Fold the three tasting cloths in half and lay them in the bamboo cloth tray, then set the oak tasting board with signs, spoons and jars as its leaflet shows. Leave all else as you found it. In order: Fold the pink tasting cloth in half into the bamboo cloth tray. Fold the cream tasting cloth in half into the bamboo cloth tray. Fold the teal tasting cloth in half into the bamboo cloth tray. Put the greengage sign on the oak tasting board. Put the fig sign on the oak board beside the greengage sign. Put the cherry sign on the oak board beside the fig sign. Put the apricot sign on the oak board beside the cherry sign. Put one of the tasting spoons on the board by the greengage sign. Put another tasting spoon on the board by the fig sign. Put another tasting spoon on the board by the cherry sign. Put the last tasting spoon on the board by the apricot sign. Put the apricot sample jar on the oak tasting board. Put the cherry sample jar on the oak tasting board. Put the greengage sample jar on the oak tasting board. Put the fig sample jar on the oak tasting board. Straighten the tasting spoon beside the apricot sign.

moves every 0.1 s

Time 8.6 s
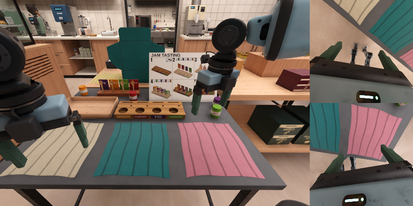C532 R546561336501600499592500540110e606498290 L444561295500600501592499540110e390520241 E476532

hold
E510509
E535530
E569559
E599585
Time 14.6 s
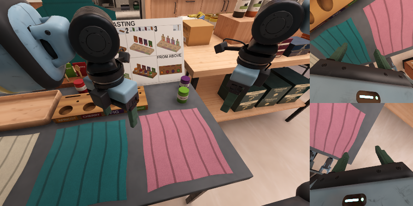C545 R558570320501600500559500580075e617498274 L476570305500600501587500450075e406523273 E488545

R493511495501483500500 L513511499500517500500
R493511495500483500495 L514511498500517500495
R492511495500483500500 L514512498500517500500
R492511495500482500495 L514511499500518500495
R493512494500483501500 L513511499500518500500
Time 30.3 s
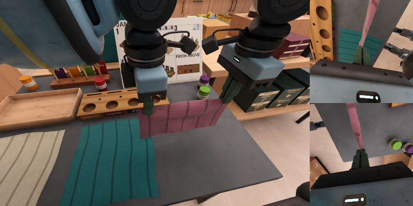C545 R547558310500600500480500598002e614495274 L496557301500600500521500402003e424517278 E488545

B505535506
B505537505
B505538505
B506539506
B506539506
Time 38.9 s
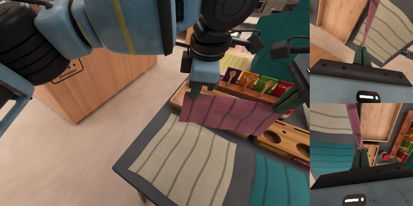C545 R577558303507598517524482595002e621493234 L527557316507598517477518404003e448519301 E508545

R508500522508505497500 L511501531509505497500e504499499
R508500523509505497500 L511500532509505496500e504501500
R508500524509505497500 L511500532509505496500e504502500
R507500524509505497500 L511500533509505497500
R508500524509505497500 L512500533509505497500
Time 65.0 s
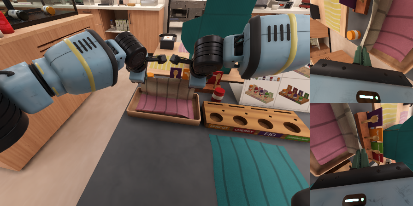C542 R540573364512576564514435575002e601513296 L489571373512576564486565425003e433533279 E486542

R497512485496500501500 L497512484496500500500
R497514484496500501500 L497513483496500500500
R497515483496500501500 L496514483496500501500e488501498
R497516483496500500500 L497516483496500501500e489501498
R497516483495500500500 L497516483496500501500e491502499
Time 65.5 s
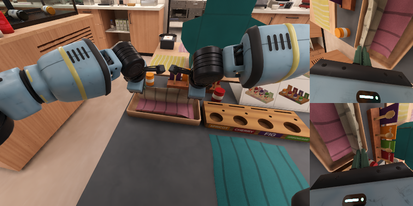C542 R538580355511580558515441579002e602515297 L487579364511580558485559421003e426534278 E486542

R497516483495500501500 L497516483495500501500
R497516483496500501500 L497516484495500501500
R498516484496500501500 L498516483496500501500
R497515484496500501500 L497515484496500500500
R497513486496500501500 L497512486496500500500
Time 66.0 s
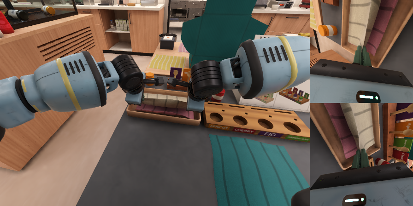C542 R537589346509585552516447584002e602517297 L486587355510585552484553416003e421537278 E486542

R497511487496500500500 L498511487496500501500
R498509489496500500500 L498509489496500501500
R499507491496500501500 L498507491496500501500
R499504495497500501500 L499504495
R500501498 L500501498499500500500
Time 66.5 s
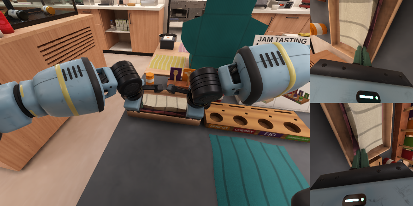C542 R536593341509588546516453587002e601518298 L485592350509588546484547413003e419538277 E486542

hold
hold
hold
R499500498500500500511e500504501 L500500498500500500511
R499500496500500500513 L499500496500500500513
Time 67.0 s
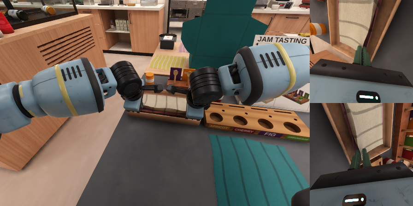C542 R535593340509588546516453587015e602519298 L485592349509588546484547413009e419538277 E486542

R500500496 L499500496
R500498498500500500505 L500498497500500500505
R499493496 L499494496
R498488493500500500503 L498488494500500500504
R498482489 L498482490e493487497
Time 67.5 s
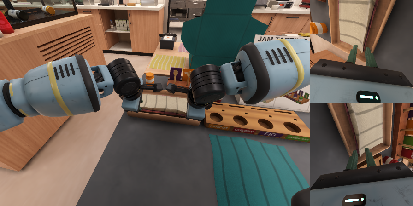C542 R535589337509589546516453587023e602517297 L484588346509588546484547413024e417537276 E486542

R498478487500500500506 L498478487500500500505e492483496
R498477487 L498477487
R498479488500500500505 L498478488500500500505
R498480488 L498479488
R499481489 L498481489
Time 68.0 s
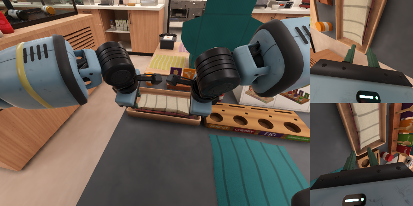C542 R534577330508588546516453587034e603511294 L483576340509588547484547413034e413529274 E486542

R499488493 L499488493
R499496498 L500496498
hold
hold
hold
B500500499
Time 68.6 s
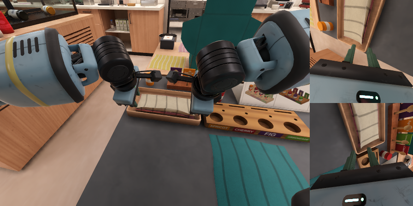C542 R533575329508588546516453587034e603509293 L483574338509588546484547413034e412528273 E486542

B498498491
B495496475
B492493458
B489491445
B488490437
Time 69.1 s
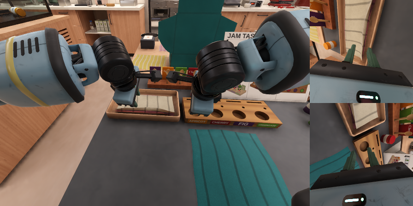C542 R534575329508589546517453587034e600509296 L483574338509588546484547413034e409528271 E486542

B487490434
B488491437
B489492445
B492493457
B495495472
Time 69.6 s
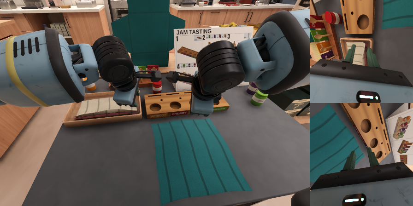C542 R533575329508588546516453587034e602509295 L483574339508588546484547413034e410528273 E486542

hold
R499500500
hold
hold
hold
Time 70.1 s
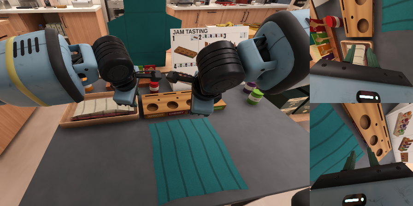C542 R533575329508588546516453587034e603509293 L483574339509588546484547413034e412528273 E486542

hold
hold
R501501499499500500503 L501501498499500500503
R506504494496497500500 L506504490496497500500
R511508489493495500504 L511508481493495500500
R514510487491494500500 L514510476491494500500
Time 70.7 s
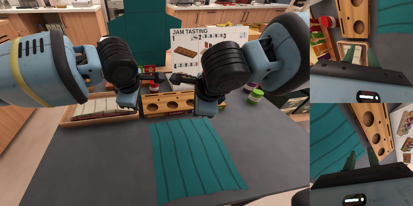C542 R536577326507591541513458590034e607510292 L485576334507591542487542410037e414528274 E486542

R514510487491493500506 L514510475491493500503
R514510486491493500500 L514510475490493500500
R514510486491493500500 L513510475490494500503
R514510486491494500503 L514510475490494500500e513500504
R514510486491494500505 L514509476491494500500
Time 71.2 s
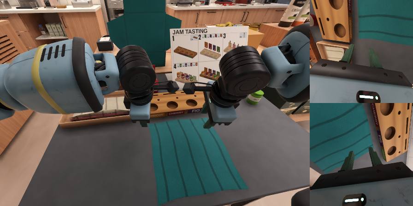C542 R543582319502597526502474597043e616515287 L492581321503597525499525403043e420529276 E486542

R515510486491493500500 L514509476491493501500
R515510486490493499500 L514510475490493500504
R514510486490494499500 L514509475490494500500
R514510487491494500505 L514509476491494500503
R513510487491494500500 L513511478491494500500
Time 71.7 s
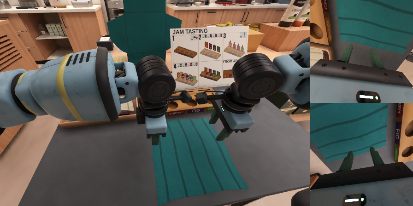C542 R551588311500600508489492599050e623520282 L500586307500600509511509401050e427532278 E486542

R512512488492494500500 L511512480491494500500
R508515492495496500500 L507514486494496500500e508506502
R505517495e504511499 L505517490
R502518497 L503519494
R501519498 L501519497
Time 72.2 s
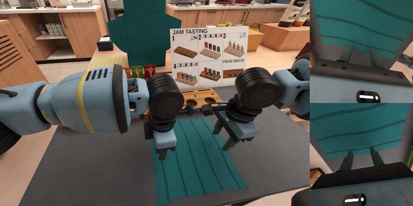C542 R555596307500600500483500599050e626526281 L504595300500600500516500401050e430537279 E486542

R500515499 L500514499
R500509499 L500509500
R500506500 L500506500
R500506500 L500506500
hold
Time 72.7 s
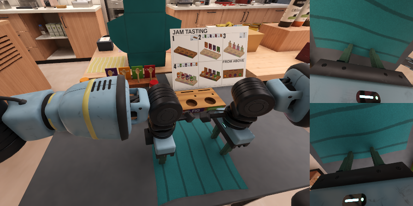C542 R555601307500600500483500599050e626527282 L504600300500600500516500401050e430540280 E486542

hold
hold
R500503500500500500494 L500503500500500500494
hold
hold
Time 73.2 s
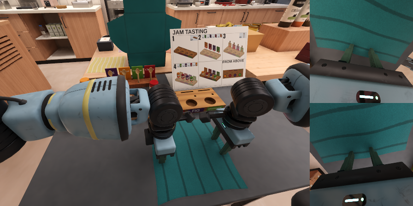C542 R555601306500600500483500599045e626527282 L504600300500600501516501401045e430540280 E486542

L499503501499500500500
R500502502500500500492 L499503500499500500493
hold
hold
hold
R500502501501500501494 L500503500499500500493
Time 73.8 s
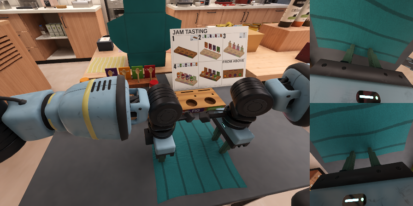C542 R555601306500600499483501599038e625527282 L504600300500600501516501401039e430540280 E486542

hold
hold
hold
R500503501500500500493 L500503499500500500493
hold
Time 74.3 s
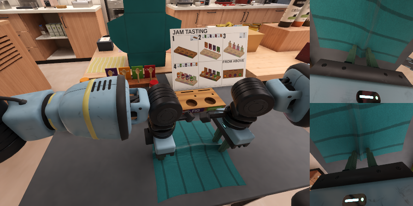C542 R555601306500600500483500599027e626527282 L504600300500600501517501401027e430540280 E486542

L500503499499500500500
hold
R500502501500501500493 L500503500499500500493
hold
hold
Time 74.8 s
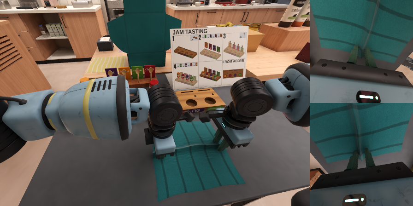C542 R555601306500600499484501599021e625527282 L504600300500600500517500401021e430540280 E486542

L500503499
R500502501501500500493 L500503499500500500493
hold
hold
hold
R500503501500500500493 L500503500499500500493
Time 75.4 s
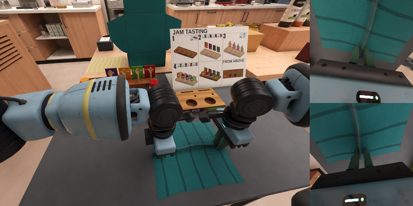C542 R555601307500600500484500599014e625527282 L504600300500600501517501401015e430540280 E486542

R500503501500500500493 L500503500499500500493
hold
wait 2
R500502502500500501500
hold
hold
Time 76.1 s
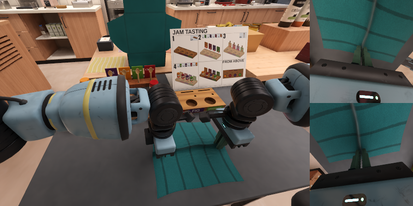C542 R555601306500600500484500599006e625527282 L504600300500600500517500401006e430540280 E486542

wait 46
R500498502 L500498500
R500493502 L500494500
R500490501500500500495 L500490500500500500495
R500488500 L499488499
R500484501 L499484500
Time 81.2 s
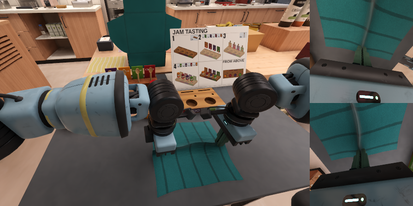C542 R555597307500600500484500599002e626525281 L504596300500600500517500401002e430538279 E486542

R500479501 L500479501
R500477500 L500477500e501484499
R501477500 L500477499
R500477500e501495497 L500477500
R500477501e501497498 L500478501
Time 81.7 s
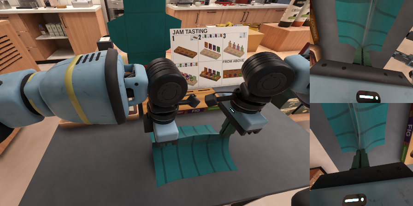C542 R555585307500600500484500599002e626522279 L504584300500600500517500401002e430531279 E486542

R500478501e500494498 L500478501
R500478500e500491497 L500477500
R500477500e499493498 L500477499
R500477501e499492498 L500477500
R500477503e497491499 L500476503
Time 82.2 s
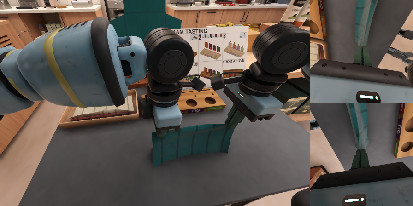C542 R555573307500600500484500599002e626518278 L504572300500600500517500401002e430525278 E486542

R499476506e496490500 L499475506
R499475507e495490501 L499476507
R499475507e495490501 L498476507
R499476507e494490501 L499475507
R499478507e494490501 L499477506
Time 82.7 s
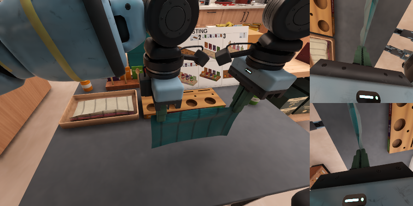C542 R554559311500600499484501599002e624513278 L503558303500600500517500401002e433518276 E486542

R499486504e496494501 L499486503
R500495501 L499496501
L500500500
hold
L500500500
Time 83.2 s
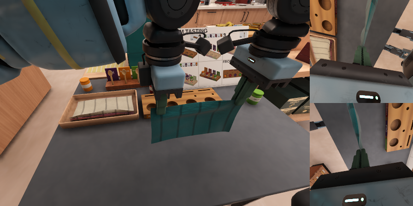C542 R554556312500600499484500599002e623511278 L503554304500600500517500401002e433516276 E486542

hold
hold
hold
B500500502
B502502512
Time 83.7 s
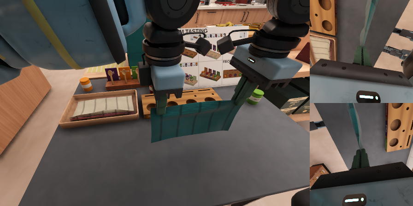C542 R554556312500600500484500599002e623511278 L503554304500600500517500401002e433516276 E486542

B505505528
B508507545
B510509557
B511511565
B511511567
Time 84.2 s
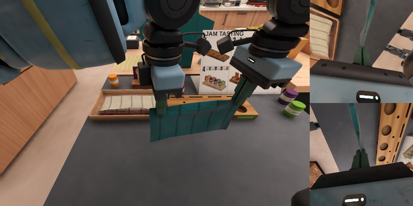C542 R554556312500600499484501599002e623511278 L503555304500600500517500401002e433516276 E486542

B510511563
B509509553
B507506540
B504504524
hold
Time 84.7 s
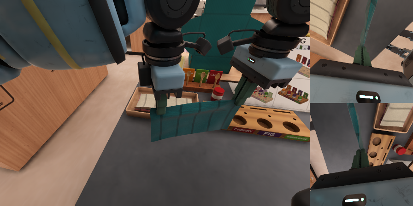C542 R554556312500600499484501599002e623511278 L503555304500600500516500401002e433516276 E486542

hold
hold
hold
hold
hold
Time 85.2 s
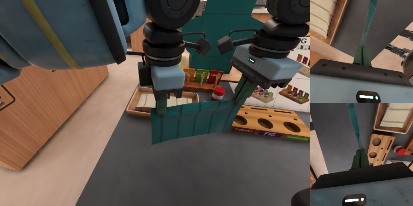C542 R554556312500600499484500599002e623511278 L503555304500600500516500401002e433516276 E486542

hold
hold
hold
hold
hold
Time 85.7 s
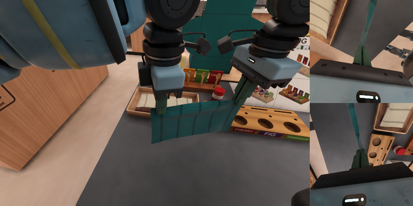C542 R554556312500600499484500599002e623511278 L503555304500600500516500401002e433516276 E486542

hold
hold
hold
hold
hold
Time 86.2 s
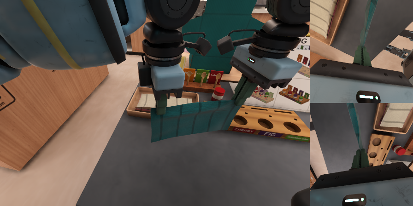C542 R554556312500600499484500599002e623511278 L503555304500600500516500401002e433516276 E486542

hold
hold
hold
hold
hold
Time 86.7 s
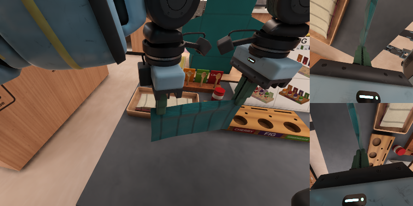C542 R554556312500600499484500599002e623511278 L503555304500600500516500401002e433516276 E486542

hold
hold
hold
hold
hold
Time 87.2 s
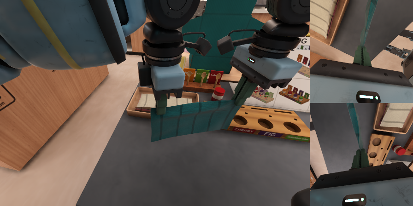C542 R554556312500600499484500599002e623511278 L503555304500600500516500401002e433516276 E486542

hold
hold
hold
R499500506502501500500 L499500507502501500500
R497500512504502500500 L497500515504502500500
